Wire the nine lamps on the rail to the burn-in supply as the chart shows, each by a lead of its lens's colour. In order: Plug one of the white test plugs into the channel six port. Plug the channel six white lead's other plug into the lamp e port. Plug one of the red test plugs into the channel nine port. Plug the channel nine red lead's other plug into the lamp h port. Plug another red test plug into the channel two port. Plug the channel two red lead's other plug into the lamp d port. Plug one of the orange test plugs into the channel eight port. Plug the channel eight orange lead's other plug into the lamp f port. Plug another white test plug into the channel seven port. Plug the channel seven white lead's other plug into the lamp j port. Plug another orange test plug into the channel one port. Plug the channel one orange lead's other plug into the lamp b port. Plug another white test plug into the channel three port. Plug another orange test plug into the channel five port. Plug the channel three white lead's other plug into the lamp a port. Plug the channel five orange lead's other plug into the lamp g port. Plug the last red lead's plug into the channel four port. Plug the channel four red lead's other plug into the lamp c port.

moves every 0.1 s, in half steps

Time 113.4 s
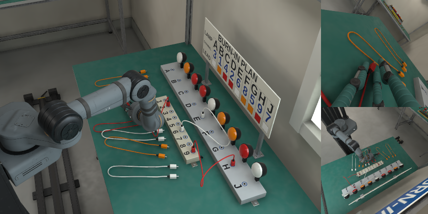C543 R455784552457541580480409536029e474698480

R499510506499500498500
R500510507
hold
hold
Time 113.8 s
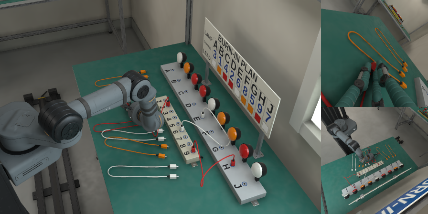C543 R455785552457542580480409537017e474698480

hold
hold
hold
hold
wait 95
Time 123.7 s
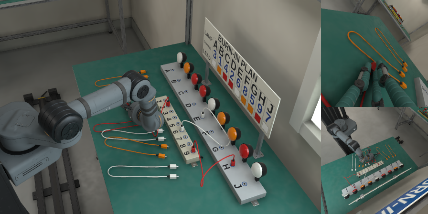C543 R455785553457542580480409536016e474698481

R499476510498500497500
R499444517496498493500
R504408521490488485500
R509388522486480473500
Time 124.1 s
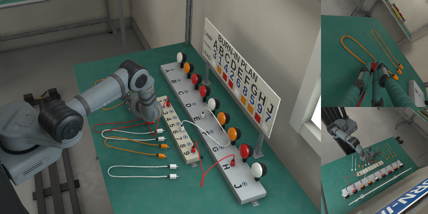C543 R455774556458547578474412539017e472685482

R519382523480472463500
R531388523476470458500
R548398520476470458500
R562406516477470455500
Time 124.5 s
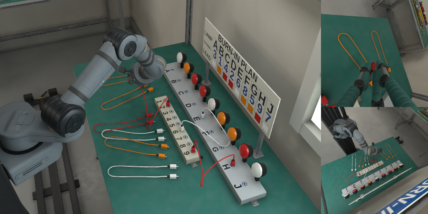C543 R461750560460570559442431543016e464656485

R576420509476470454500
R588432504477470451500
R603450499476470449500
R616464494473470446500
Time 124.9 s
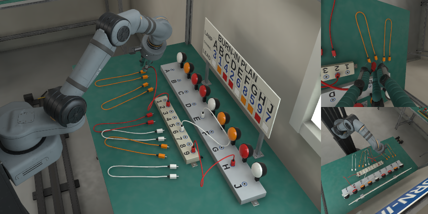C543 R480734561477590538414463535016e460648491

R622490488472470444500
R624512484474470443500
R618538481474472443500
R608558477473472441500
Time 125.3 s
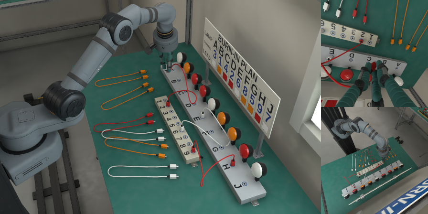C543 R505736557509598518402506517016e460654500

R597580478472472444500
R581594478477476451500e499546522
R567606479485482465500e513562513
R556608477492488479500
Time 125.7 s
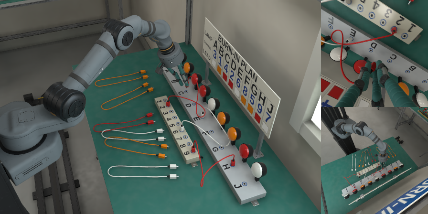C543 R523756552539592506408539496016e461664505

R543596478496494490500
R532574483
R517540489
R504514495
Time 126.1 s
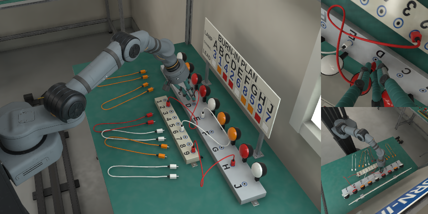C543 R530771549543590505410543493016e465675506

hold
hold
hold
hold
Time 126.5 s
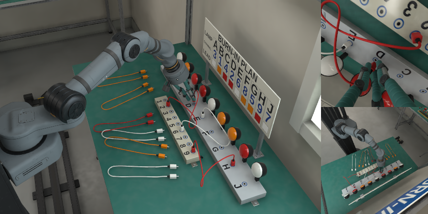C543 R529771549543590505410543493016e465675506

R500508500
R498514501
R500514500
R500510500
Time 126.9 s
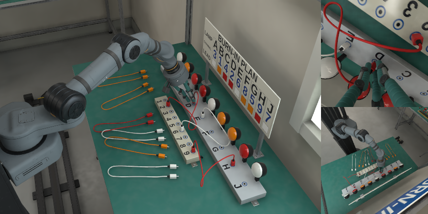C543 R529773549543590505410543493016e466676506

R500510500
R498512501
R498516501
R498518501
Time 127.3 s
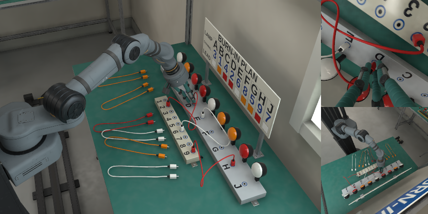C543 R529775549544590505410544493016e466677506

R498522501
R498524501
hold
hold
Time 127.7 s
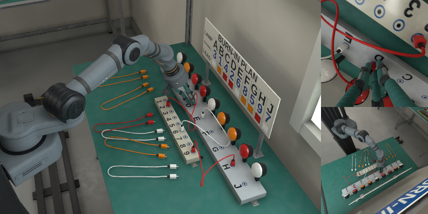C543 R529776549544590505410544493016e466678507

hold
R498516501
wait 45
R498508501
R498502501499500503513
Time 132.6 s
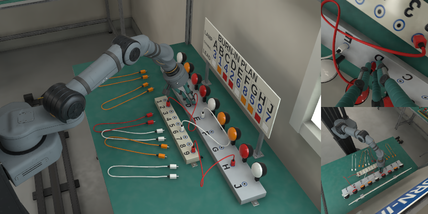C543 R530776549544590505410544493016e466678507

hold
hold
hold
hold
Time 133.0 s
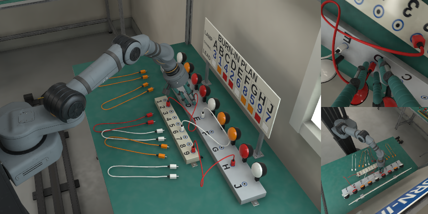C543 R529776549543590505410543493029e466678507

hold
R499496498
R489472497
R474442500503500501500
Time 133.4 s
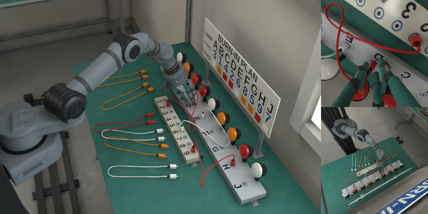C543 R528772549543590506410543493030e465676506

R454416505512508504500
R439406512524520511500
R433422521539532521500
R434444527552540527500
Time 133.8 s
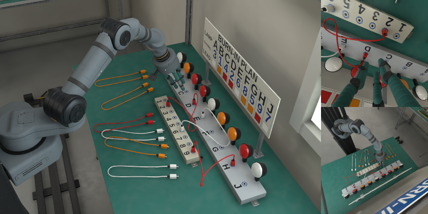C543 R515755552537591519408533518030e459658499

R439462531557546531500
R438470534558548532500e487474445
R436478537556548533500
R434484538556548533500
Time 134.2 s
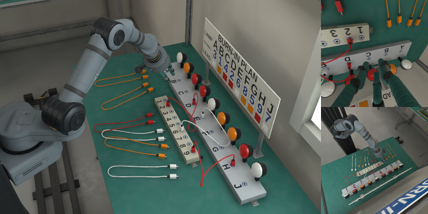C543 R501748560529584545418497557030e455651488

R439490538552548531500
R442496536547546530500
R440500540547548530500
R438506541547550530500
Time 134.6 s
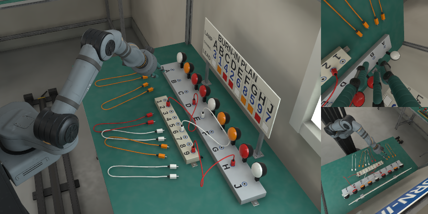C543 R489748568533571562447459575030e447656481

R435514543548554529500
R436522545548556529500
R441530541547558527500
R448542537546560525500
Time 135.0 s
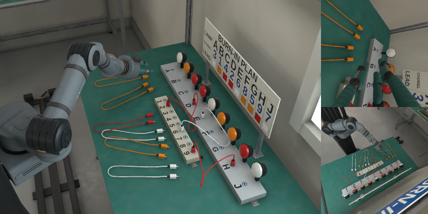C543 R476753577548556567491427567030e433669484

R456556532545562524500
R470568523546562521500
R487584510544560517500
R503594498537554514500
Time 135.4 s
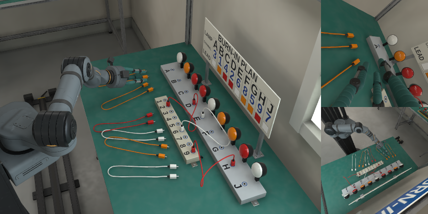C543 R471769581569545557528411536030e421691495

R516588488525536510500
R522572486512516504500
R517538489504504500500
hold
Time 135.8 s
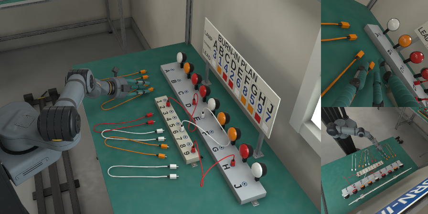C543 R475781579574542553534409524030e420708499

hold
hold
R508508505
R514516508500502500500
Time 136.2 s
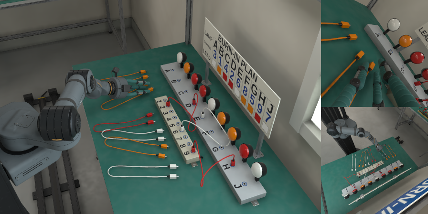C543 R476782579574542552534409524030e421709499

R512518509
R509512506
R507508503
R507506503500500500478
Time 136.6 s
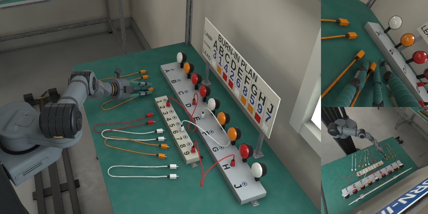C543 R477784581575541552534409524029e422712501

R502506503
R503508501
hold
hold
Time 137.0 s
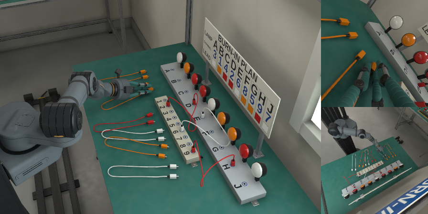C543 R478785581575542552534409524017e422712502

hold
hold
hold
hold
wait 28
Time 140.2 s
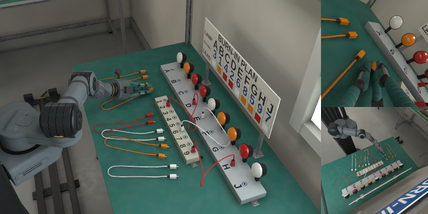C543 R478785581575541552534409524016e422713501

hold
hold
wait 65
R493474493496500500500
R486444481489496497500
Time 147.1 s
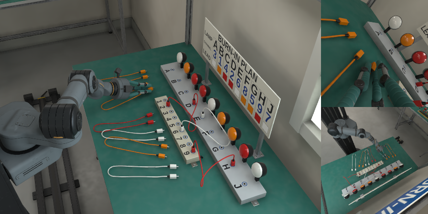C543 R477782580574543551534410526016e422710501

R484414463476486491500
R488406444460476485500
R498414433444468483500
R506432426437464482500
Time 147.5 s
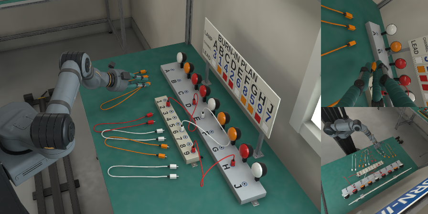C543 R475764567569552551516421559016e422684493

R512444422434462485500e523378462
R517452417434462485500
R522458411433460487500
R526464409435458491500
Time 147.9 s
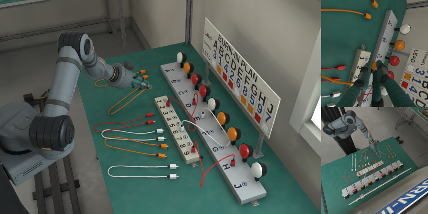C543 R479754548561567542486457589016e427659484

R528472412439456496500
R529478411440456498500
R531482413444456497500
R533486413447454498500
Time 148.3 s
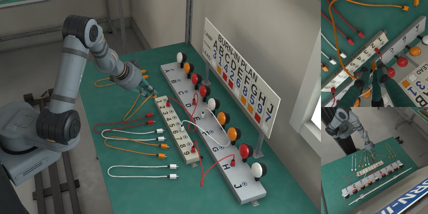C543 R485749528551581529455496589016e436642477

R532492414450452498500
R534496418452452499500
R536498418454452498500
R537502420458450498500
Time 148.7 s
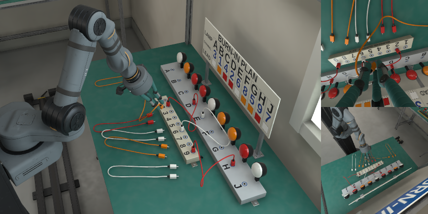C543 R493749510542589518426523564016e444633473

R543510417457444496500
R549516413457442496500
R559526416458440493500
R563540428461440491500
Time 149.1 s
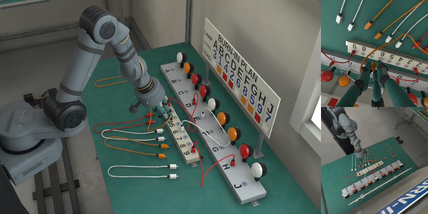C543 R504753492540591508409538516016e453632470

R574562445469450491500
R580578466478464495500e575576491
R567576491488480496500e558574499
R546560506
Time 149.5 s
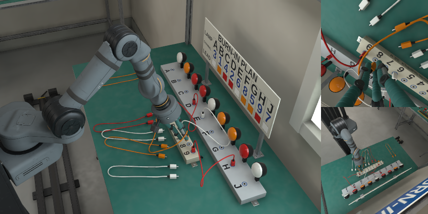C543 R517768486540591504409541490016e468646469

R522530510501498497500
R508506505
hold
hold
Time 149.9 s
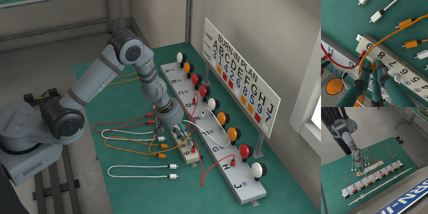C543 R520771487541591505410542489016e471651469

hold
hold
R499500503
R499500503
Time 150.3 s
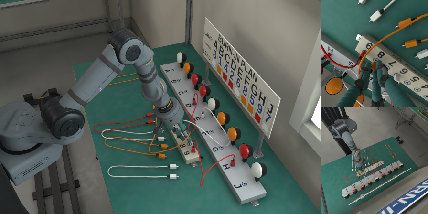C543 R520771487541591505410542489016e471651469

R499500503
hold
hold
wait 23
R500506500
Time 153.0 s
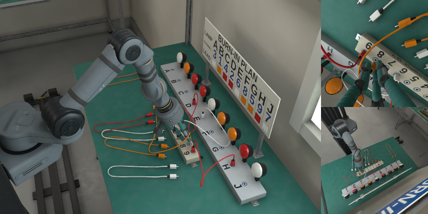C543 R520771487541591505410542489016e470651470

R500512500
R500514500
R500512500
R500510500
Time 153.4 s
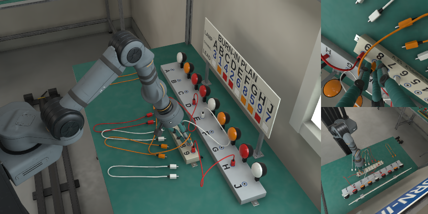C543 R520774487542591504410542489016e471653470

R498512501
R498516501
R498518501
R498520501
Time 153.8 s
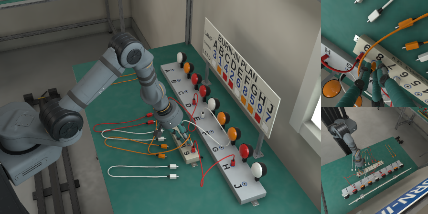C543 R520775487543590505410543489016e471654470

R498524501
hold
hold
hold
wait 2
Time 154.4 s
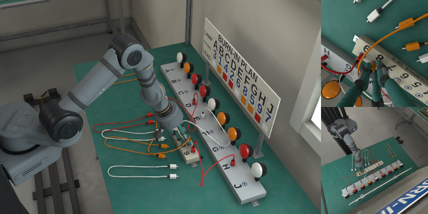C543 R521776487543590505410543490016e471655470

hold
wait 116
R497508502
R497502502500500504513
hold
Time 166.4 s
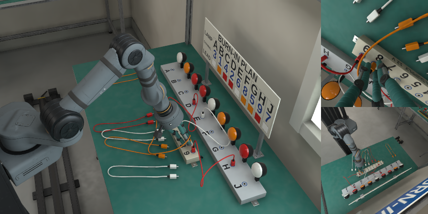C543 R520776487542591505410542490020e471655470

hold
R500500500
R499494498
R487470498
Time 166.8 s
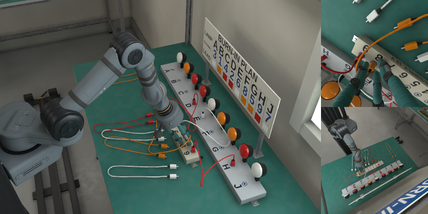C543 R520775487541591505410542490030e471654470

R471440499501500502500
R453410503512498509500
R440396514525496517500
R427408541533494527500
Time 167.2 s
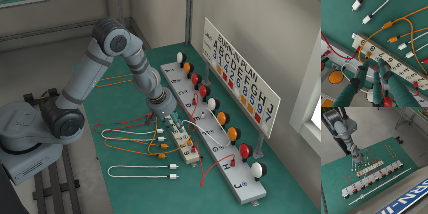C543 R509755490534592517407535493030e462638462

R419438574533492534500
R426486598517494534500
R439526602497498530500
R452550589483502525500
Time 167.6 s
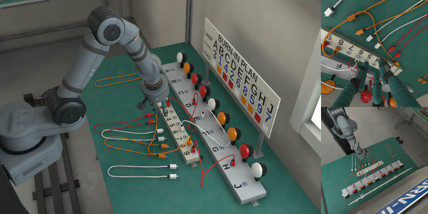C543 R495754509511596526401514493030e458633470

R464560567474506519500
R476576548467510516500
R486592537465510512500
R493594523474508507500
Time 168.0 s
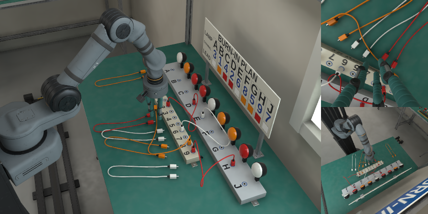C543 R490771519500600502400500497030e462647495

R497578511
R498544501
hold
hold
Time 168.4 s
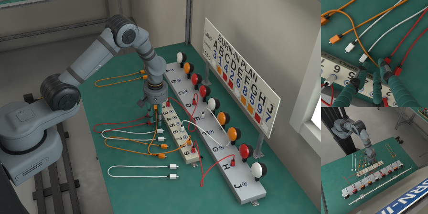C543 R490779520500600500400500498029e464656501

R501500502500500500500
hold
hold
hold
hold
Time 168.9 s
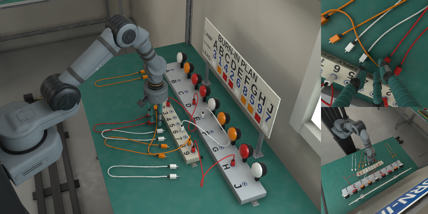C543 R490779520500600500400500498030e464656501

R502500499
hold
hold
hold
R500508500500500500490
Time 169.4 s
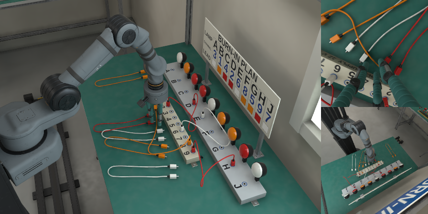C543 R490779520500600500400500498030e465656501

R500516500
R503520501
R501522502
R500520500
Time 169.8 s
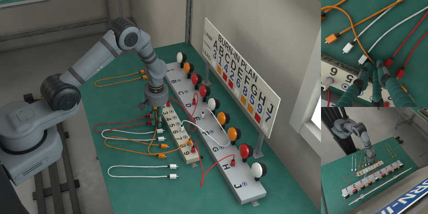C543 R490784520500600500400500498020e466659502

R500516500
R500510500
R500506500500500500488
R500506500
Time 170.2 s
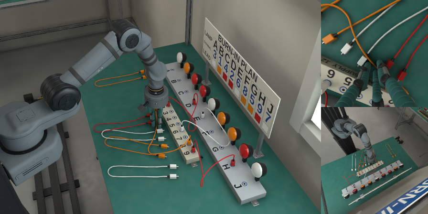C543 R490786520500600500400500498020e467661502

hold
hold
hold
hold
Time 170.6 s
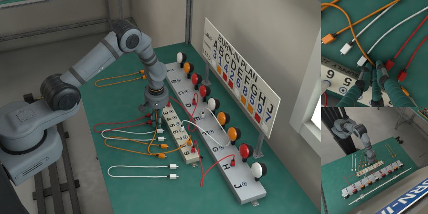C543 R490786520500600500400500498010e467662502

hold
hold
hold
R498484501
